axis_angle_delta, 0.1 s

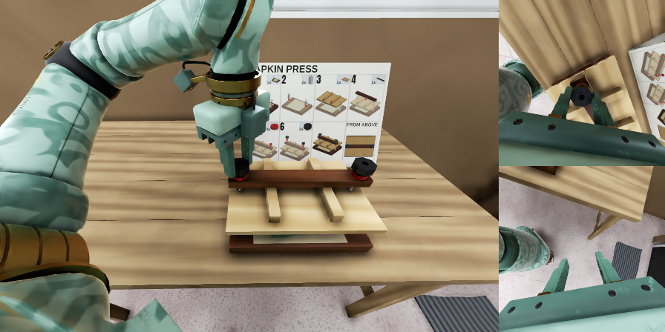R 363 -340 148, 34 25 -91, 87 -45 20, 50. L 417 197 155, 1 1 -100, 99 -10 1, 37. Base. Head 34 41. Camera 234 48 356, 62 43 -66, 57 -82 0

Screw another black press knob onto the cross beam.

right position: 0.0 0.0 0.0
left position: 0.0 -0.1 0.1; rotation: 0.01 0.08 1.00 0.2; gripper: 5.6
base: 0.0 0.0 0.0
head: -0.2 0.0
